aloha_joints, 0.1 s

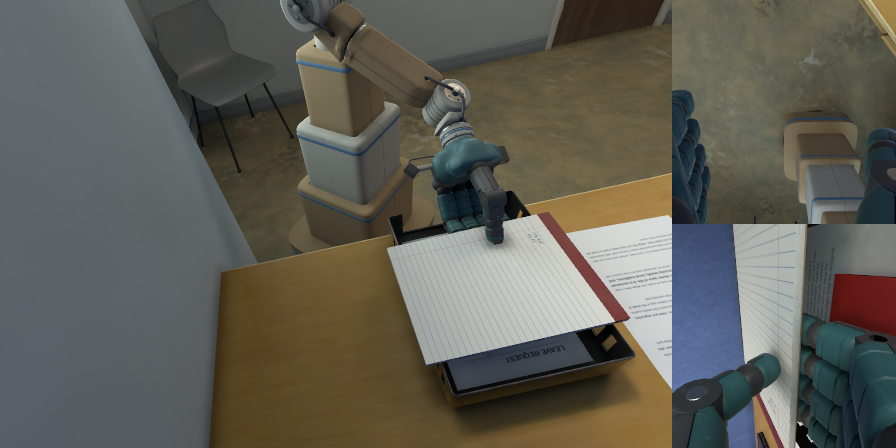R joints 13 -2 49 -82 -44 -75, 576 -363 80, 63 -63 -45, -32 32 -89, 3, tips 0 -17 179, 43 12 183, 14 12 183, -14 12 183, -43 12 183. L joints 50 13 58 15 -106 98, 654 242 322, 0 0 -100, 0 -100 0, 156, tips 0 97 180, 43 -93 183, 14 -93 183, -14 -93 183, -43 -93 183. Torso joints 730. Camera 661 -820 598, -48 48 -73, 80 58 -14
[0.870, 0.230, 1.016, 0.264, -1.858, 1.704, 1.00, 0.000, 0.097, 0.180, 0.043, -0.093, 0.183, 0.014, -0.093, 0.183, -0.014, -0.093, 0.183, -0.043, -0.093, 0.183, 0.229, -0.044, 0.858, -1.437, -0.775, -1.317, 0.02, 0.000, -0.017, 0.179, 0.043, 0.012, 0.183, 0.014, 0.012, 0.183, -0.014, 0.012, 0.183, -0.043, 0.012, 0.183, 0.730]

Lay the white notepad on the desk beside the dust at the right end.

[0.869, 0.230, 1.019, 0.264, -1.859, 1.704, 1.00, 0.000, 0.097, 0.180, 0.043, -0.093, 0.183, 0.014, -0.093, 0.183, -0.014, -0.093, 0.183, -0.043, -0.093, 0.183, 0.176, -0.055, 0.922, -1.607, -0.805, -1.219, 0.00, 0.000, 0.007, 0.167, 0.043, 0.001, 0.179, 0.014, 0.001, 0.179, -0.014, 0.001, 0.179, -0.043, 0.001, 0.179, 0.730]
